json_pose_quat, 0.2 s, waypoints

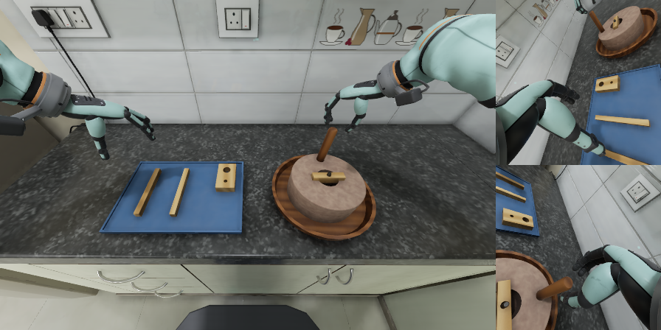R 532 -226 225, 1 2 -100, 77 64 2, 39, tips 13 14 104, 20 65 105, 5 65 105. L 440 249 234, 0 0 -100, -70 71 1, 79, tips 13 7 104, 18 -85 105, 3 -85 105. Base. Head 0 38. Camera 166 1 470, 67 0 -74, 0 -100 0
{"right": {"position": [0.532, -0.226, 0.225], "rotation": [0.001, -0.423, -0.906, -0.010], "gripper": 0.039, "thumb": [0.013, 0.014, 0.104], "index": [0.020, 0.065, 0.105], "middle": [0.005, 0.065, 0.105]}, "left": {"position": [0.440, 0.249, 0.234], "rotation": [0.001, 0.378, -0.926, -0.003], "gripper": 0.079, "thumb": [0.013, 0.007, 0.104], "index": [0.018, -0.085, 0.105], "middle": [0.003, -0.085, 0.105]}, "base": [0.000, 0.000, 0.000], "head": [0.001, 0.662]}

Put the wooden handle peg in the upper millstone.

{"right": {"position": [0.504, -0.238, 0.243], "rotation": [0.002, -0.424, -0.906, -0.002], "gripper": 0.060, "thumb": [0.013, 0.003, 0.104], "index": [0.020, 0.076, 0.105], "middle": [0.005, 0.076, 0.105]}, "left": {"position": [0.439, 0.250, 0.234], "rotation": [0.003, 0.376, -0.927, -0.002], "thumb": [0.012, 0.007, 0.104], "middle": [0.003, -0.086, 0.105]}, "head": [-0.009, 0.658]}
